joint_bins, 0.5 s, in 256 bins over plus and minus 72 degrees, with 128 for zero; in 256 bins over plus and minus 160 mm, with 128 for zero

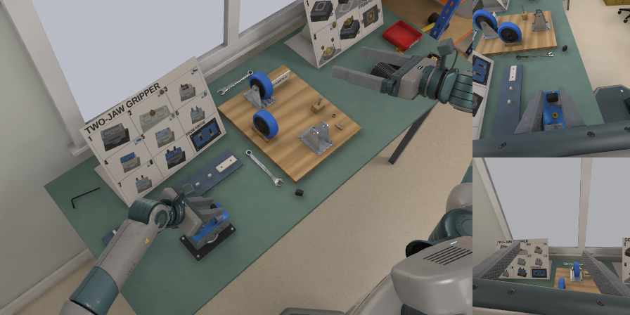R joints 83 78 -29 144 74 -81 -111, 500 -341 516, 94 17 -30, 10 -97 -24, 128. L joints 85 44 -91 110 -71 48 -32, 556 33 158, -4 -70 -71, -100 0 5, 32. Torso joints 658. Base. Camera 173 350 1212, 37 -38 -85, -66 -75 4

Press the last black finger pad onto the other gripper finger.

128 128 128 128 128 128 128 255 134 115 121 136 99 116 173 75 128 128 128 128
